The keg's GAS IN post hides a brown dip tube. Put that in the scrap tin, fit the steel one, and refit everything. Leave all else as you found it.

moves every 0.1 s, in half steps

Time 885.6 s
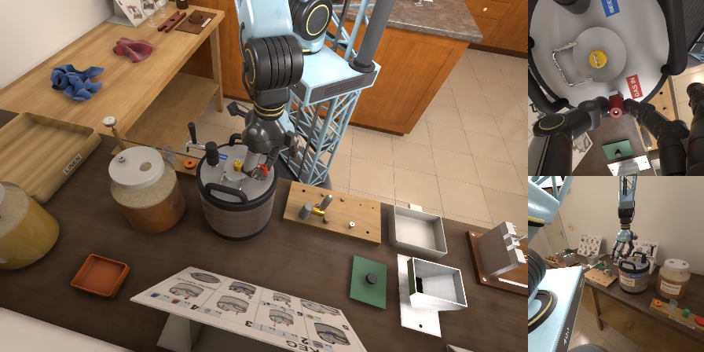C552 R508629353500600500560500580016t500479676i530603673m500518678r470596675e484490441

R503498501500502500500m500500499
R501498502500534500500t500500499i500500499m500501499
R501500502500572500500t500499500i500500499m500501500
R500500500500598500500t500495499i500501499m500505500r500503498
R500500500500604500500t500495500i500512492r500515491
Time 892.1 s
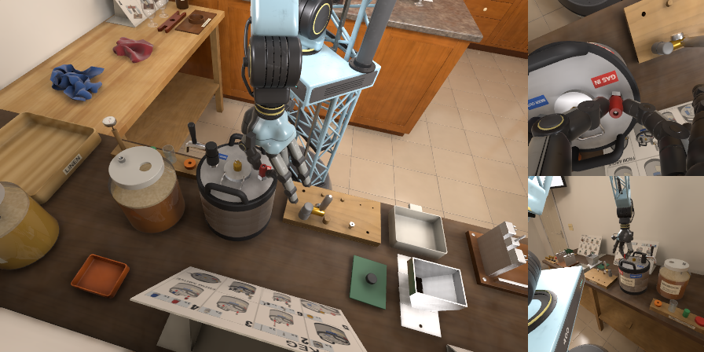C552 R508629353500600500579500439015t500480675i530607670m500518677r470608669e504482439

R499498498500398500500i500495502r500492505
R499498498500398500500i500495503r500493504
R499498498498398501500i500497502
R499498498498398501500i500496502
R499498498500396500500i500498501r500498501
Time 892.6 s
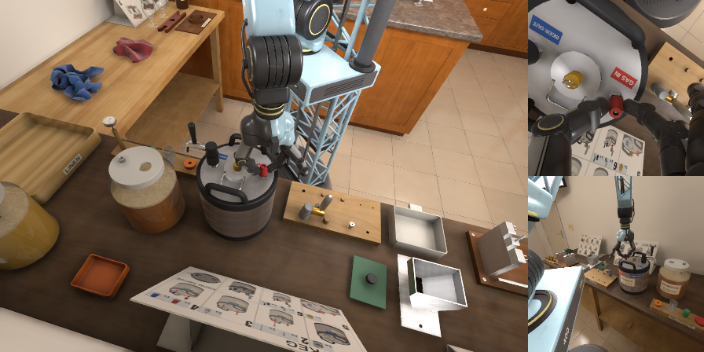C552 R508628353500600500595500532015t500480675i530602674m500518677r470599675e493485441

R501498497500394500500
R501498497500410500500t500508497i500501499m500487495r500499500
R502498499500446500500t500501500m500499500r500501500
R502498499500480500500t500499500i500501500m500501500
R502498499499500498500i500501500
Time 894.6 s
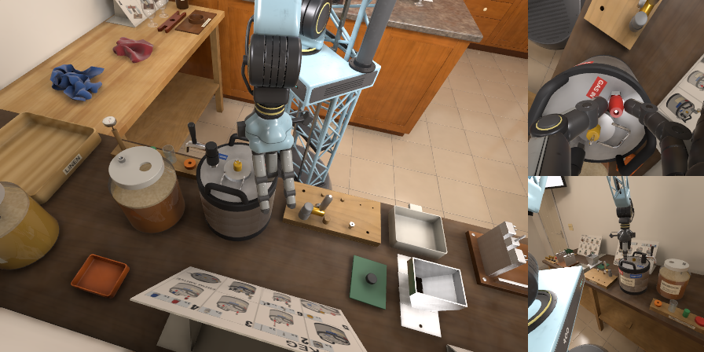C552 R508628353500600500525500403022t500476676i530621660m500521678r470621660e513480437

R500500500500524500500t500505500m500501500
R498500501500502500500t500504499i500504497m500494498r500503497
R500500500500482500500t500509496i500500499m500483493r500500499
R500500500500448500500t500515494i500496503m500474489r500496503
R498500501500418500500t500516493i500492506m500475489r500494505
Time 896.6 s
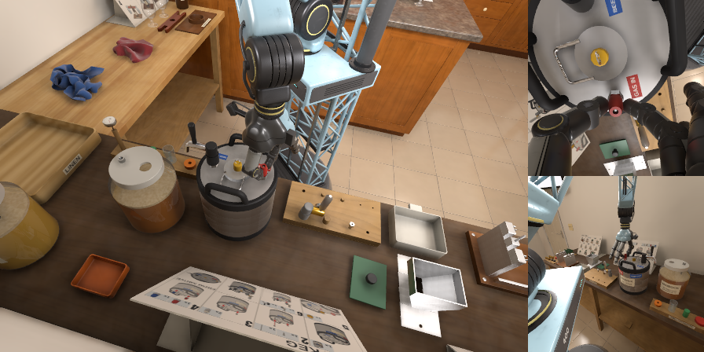C552 R508628353500600500558500581018t500478676i530598675m500519678r470604673e484489442

R500500500500550500500m500500499
R501498502500584500500t500497500m500502500
R500498500500602500500t500495500m500504500
R500500500500604500500t500496499
R500500500500604500500t500498500i500511494m500503500r500508494
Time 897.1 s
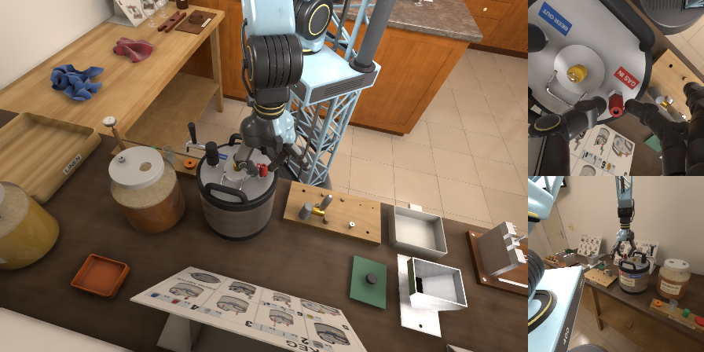C552 R508628353500600500593500536024t500475676i530598675m500522678r470604672e494485440

R501500502502602499500t500499500i500518488r500510493
R501498502502602499500i500519487m500501500r500512492
R500500500500602500500i500516488r500513490
R500500500500602500500i500510492r500510492
R501500502500602500500i500506495r500507494
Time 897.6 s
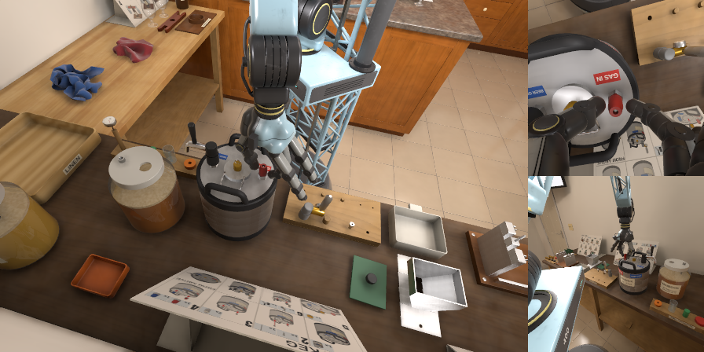C552 R508628353500600499586499449028t500473676i530620661m500524678r470619662e505481439

R501500502500602500500t500501500i500504497m500499500r500504496
R500498500500600500500t500505500m500495500r500502498
R500498500500596500500t500508500m500492500
R500500500500566500500t500501500i500499500m500498500
R501500502500530500500t500506498i500497503m500491497r500496503
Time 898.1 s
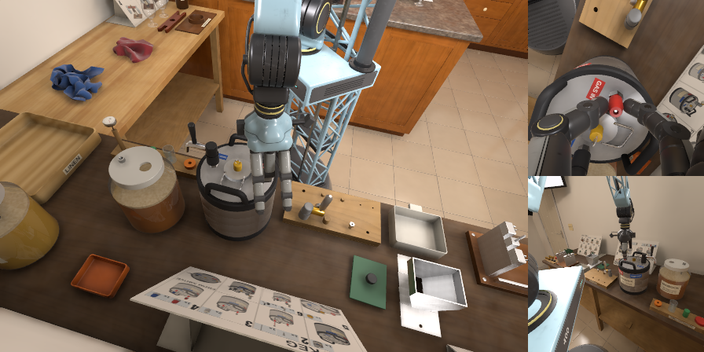C552 R508628353500600499517499401019t500478676i530625657m500519678r470625657e514479437

Rt500512496i500493506m500482493r500493506
Rt500517493i500493506m500476489r500493506
Rt500515494i500492506r500492506
Rt500515494i500492506m500476489r500492506
R500498500500498500500i500492506r500492506
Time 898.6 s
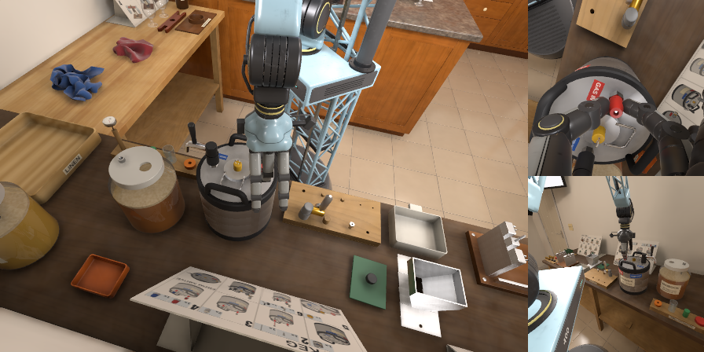C552 R508628353500600499511499401014t500480675i530615665m500518677r470614665e514479437

R500498500500468500500i500492505m500476490r500492505
R500498500500432500500i500492505r500492505
R500498500500406500500i500492505r500492505
R500498500500400500500i500492505r500492505
R500498500500398500500r500492504
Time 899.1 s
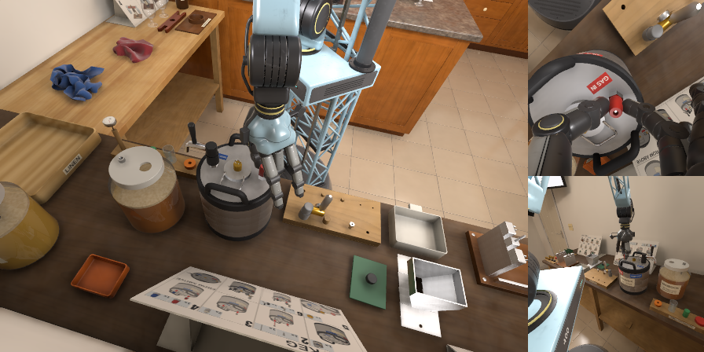C552 R508628353500600499563499422014t500480675i530603673m500517677r470603673e508481438

R500498500500398500500
R500498500500398500500
R500498500500398500500r500497501
R500498500498396501500
R500498500498396501500
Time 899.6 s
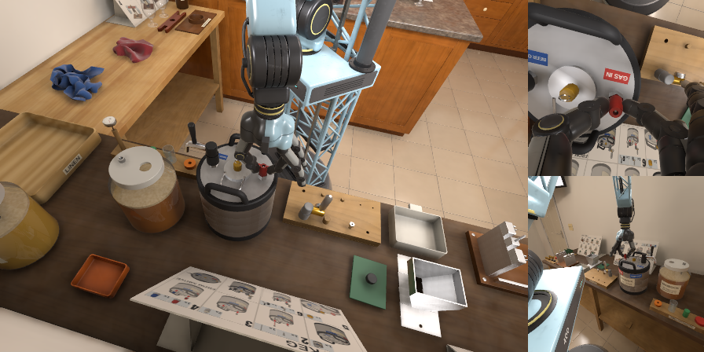C552 R508628353500600500600500500014t500480675i530600675m500517677r470595676e498483440

R500498500500398500500
R499498498500396500500
R501498497500394500500m500478490
R502498499500416500500t500507498m500489496
R502498499500454500500t500499500m500499500
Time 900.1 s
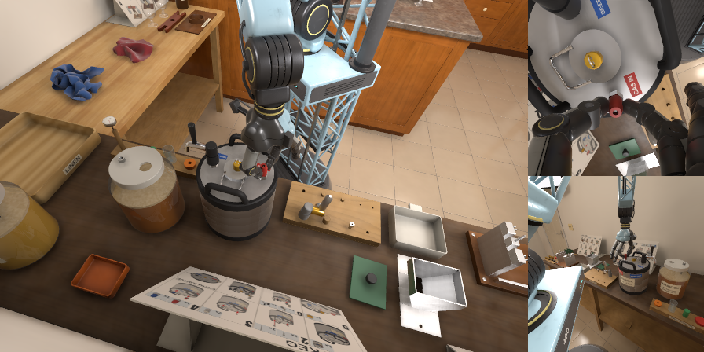C552 R508628353500600501564499577015t500480675i530600675m500517677r470595676e485489441

R502498499m500501500
R502500499500504500500t500499500
R500500500500534500500m500500499
R500500500500572500500t500499500m500501500
R503500501500598500500t500496500m500503500
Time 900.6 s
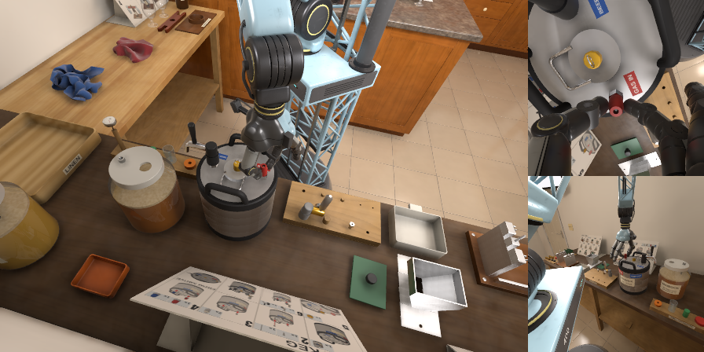C552 R508628353500600500576499566019t500478676i530600675m500520678r470595676e488488441

R501500502500604500500t500495499m500504499
R499500503500604500500m500503499
R498498501500602500500t500498500i500508495m500502500r500510495
R500498500500602500500i500514491m500502501r500519489
R500500500500602500500i500515490r500520488
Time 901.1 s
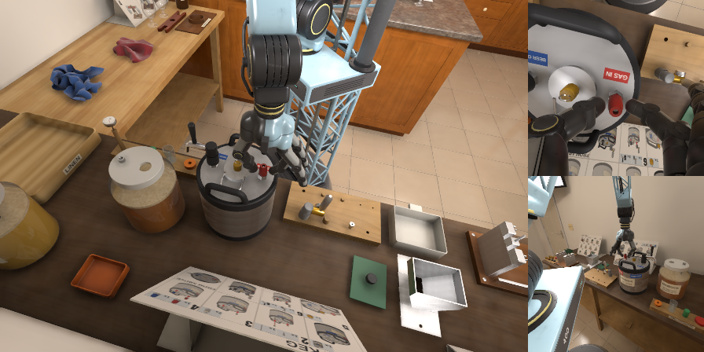C552 R508628353501600500598499481028t500473675i530606671m500524677r470603672e500483439

R501500502500602500500i500515489r500518488
R501500502500602500500i500512490r500511492
R500500500502602499500t500499500i500510492r500509493
R500498500502600499500t500503500m500497500
R500498500500600500500t500506500m500493500
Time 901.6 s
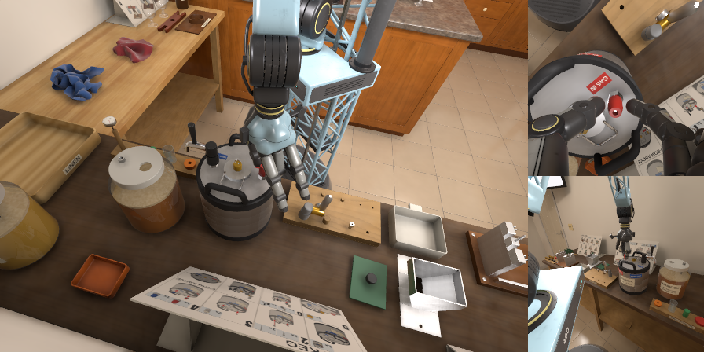C552 R508628353500600500554499416029t500473675i530624658m500524678r470623658e510480438

R501500502500582500500t500510500m500496500
R501500502500550500500t500504500m500496500
Rt500504500m500501500
R500498500500500500500t500503498i500498502m500491497r500499501
R500500500500476500500t500510496i500494505m500482493r500495504
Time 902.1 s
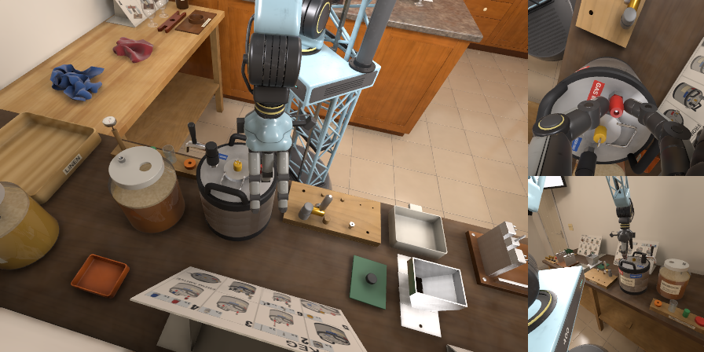C552 R508628353500600499508499400018t500479676i530625657m500520678r470625657e514479437

R500500500500442500500t500515493i500493506m500473488r500491507
R500498500500412500500t500515494i500493506m500476489r500492507
R498498501498400501500t500516494i500492506m500476489r500492506
R500498500498398501500i500492506r500492506
R500498500500398500500i500492506r500492505
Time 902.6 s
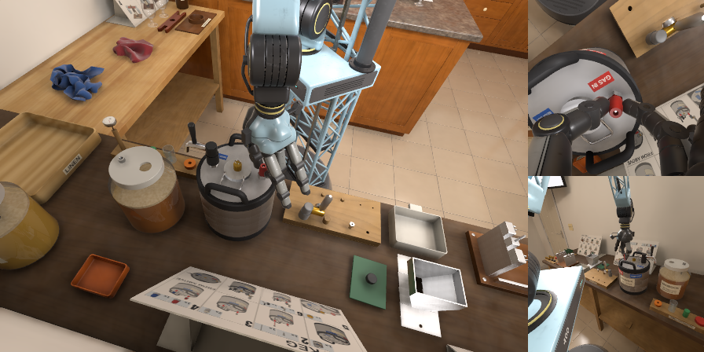C552 R508628353500600499564499423014t500480675i530615665m500517677r470614666e507481438

R499498498500398500500t500515494i500492505r500492505
R499498498500398500500r500492505
R500498500500398500500i500497502r500492505
R499498498500396500500i500495503
R499498498500396500500
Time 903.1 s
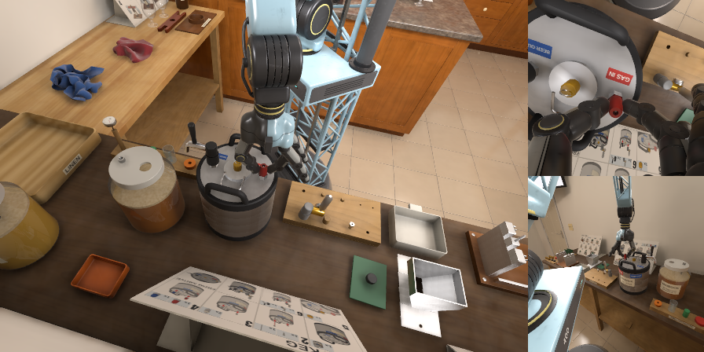C552 R508628353500600500599500511014t500480675i530606671m500517677r470601674e496484440

R500498500497396499500i500498501m500476490
R502498499499396498500i500499500
R502498499500406500500t500510496m500484494
R501498497500438500500t500503499m500496498
R502498499498474501500t500499500m500501500
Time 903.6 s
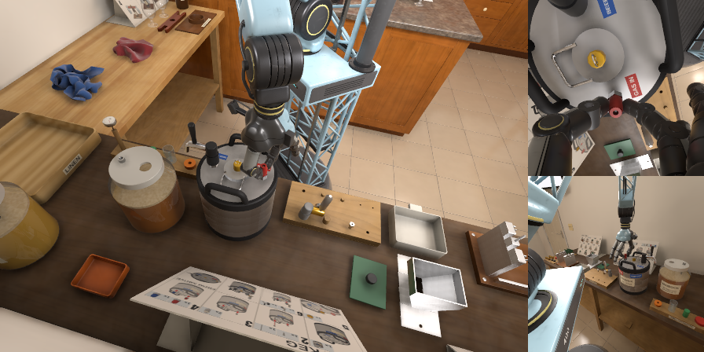C552 R508628353500600501561499579015t500480675i530602673m500518678r470600675e485489442

R502498499500498500500
R502500499500518500500t500499500
R502500499500556500500t500499500m500500499
R501500502500588500500t500496500m500503499
R501498502500604500500t500495499m500504499
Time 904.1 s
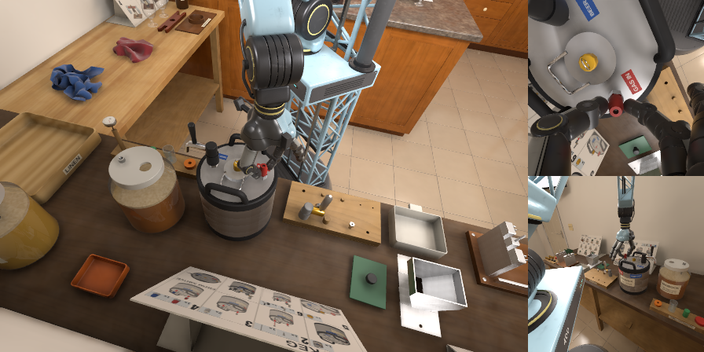C552 R508628353500600500582500557020t500477676i530602673m500520677r470600675e490487441

R500500500500604500500
R500500500500604500500t500498500i500506497r500506497
R501500502500602500500i500513492m500502501r500514491
R501498502500602500500i500516489r500517488
R500498500500602500500t500500501i500512491r500514490
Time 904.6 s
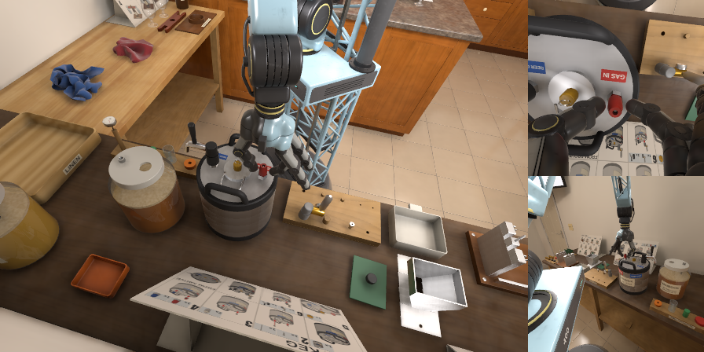C552 R508628353500600500598500479028t500473675i530610668m500524677r470609670e502482439

R500500500502602499500i500511491r500512491
R500500500502602499500r500508494
R498500501500602500500t500502500i500505495m500498500r500505496
R501498502500600500500t500505500m500494500
R501500502500592500500t500505500m500491500
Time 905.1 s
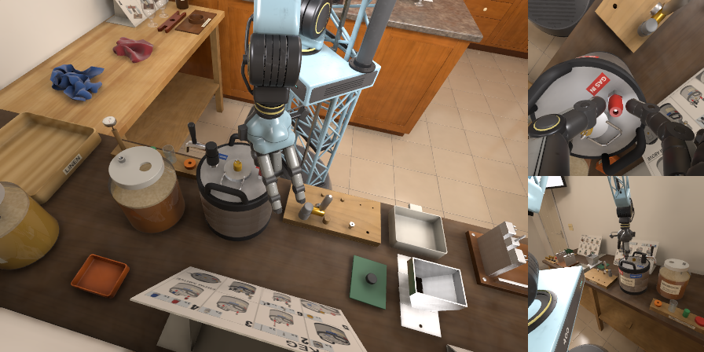C552 R508628353500600499537499407025t500475676i530624657m500523678r470624658e512480438

R500500500500564500500t500505500m500496500
R500500500500530500500t500505500i500501500m500499500
R501498502500504500500t500503499i500500501m500495498r500501499
R501500502500488500500t500509496i500496504m500485494r500498501
R500500500500456500500t500514494i500493506m500475489r500495505
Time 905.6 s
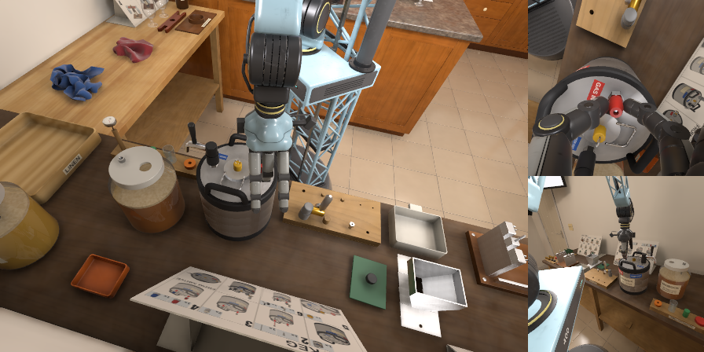C552 R508628353500600499511499401017t500479676i530624657m500519678r470622660e514479437

R500500500500424500500t500516493i500492507m500474488r500492506
R498498501500404500500i500492506r500493506
R498498501500398500500i500492506m500475489r500492506
R498498501498396501500i500492506r500492505
R498498501498396501500i500492505r500493505
